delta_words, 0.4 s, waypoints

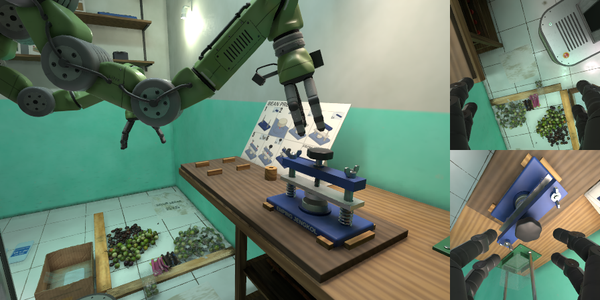R 181 64 511, 32 95 -6, 33 -5 94, 71, tips 19 -43 147, 18 44 146, -18 44 147, -18 -43 147. L -314 190 913, 13 99 -9, -97 11 -20, 126, tips 18 74 147, 18 -74 147, -18 -74 147, -18 74 147. Base. Camera 304, 0 23 97, 100 0 0

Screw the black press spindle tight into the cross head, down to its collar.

R left 19 up 19 tipnear 3 tipright 15 close 1t500500500i500500500m500500500r500500500 L right 1 tipaway 0 B500500500
